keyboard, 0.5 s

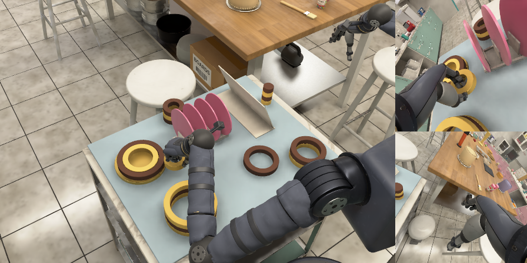R 531 866 1209, 0 100 0, -31 0 95, 96, tips 15 -12 123, 21 106 124, 4 106 125, -13 107 122, -28 104 102. L -54 1035 812, 0 100 0, 74 0 -68, 13, tips 14 -31 124, 24 -59 125, 6 -61 125, -10 -42 59, -21 -41 53. Base. Camera 1128, 0 74 67, 100 0 0

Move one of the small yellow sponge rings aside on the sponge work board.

L> d98 f35 w3 e1 x13
